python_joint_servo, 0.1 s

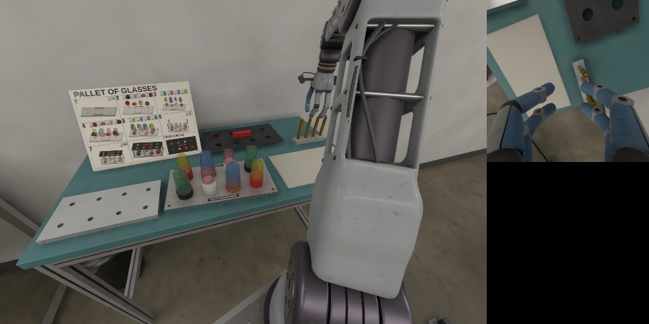R joints 45 33 75 0 72 -14, 741 -449 169, 0 1 -100, 86 -52 0, 39, tips 19 -27 146, 18 28 146, -18 27 146, -18 -28 146. Torso joints 369. Base. Camera 300 146 467, 66 -39 -64, -51 -86 0
arm.servo_j([0.793, 0.573, 1.314, 0.007, 1.259, -0.251])
arm.gripper.move(0.039)
arm.move_thumb(0.019, -0.027, 0.146)
arm.move_index(0.018, 0.028, 0.146)
arm.move_middle(-0.018, 0.027, 0.146)
arm.move_ring(-0.018, -0.028, 0.146)
torso.move(0.369)
base.move(0.000, 0.000, 0.000)

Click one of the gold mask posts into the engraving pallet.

arm.servo_j([0.845, 0.679, 1.128, -0.002, 1.332, -0.284])
arm.gripper.move(0.040)
arm.move_thumb(0.018, -0.028, 0.146)
arm.move_index(0.018, 0.027, 0.146)
arm.move_middle(-0.018, 0.028, 0.146)
arm.move_ring(-0.018, -0.027, 0.146)
